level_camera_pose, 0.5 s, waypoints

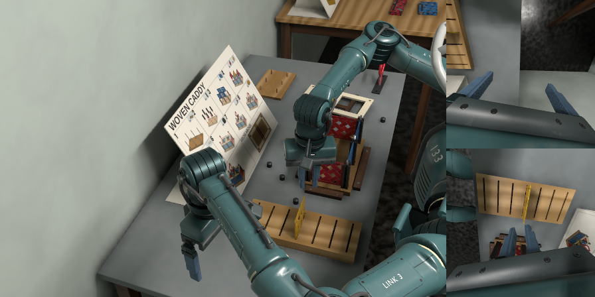R 141 815 848, 0 100 1, -100 0 0, 19. L -73 739 593, 0 100 0, -55 0 -84, 110. Base. Camera 954, -5 63 77, 100 8 0
R535704462500600501400500500019 L482685398500600500445500416110 B500500500

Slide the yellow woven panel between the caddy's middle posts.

R531706454500600501405500533019
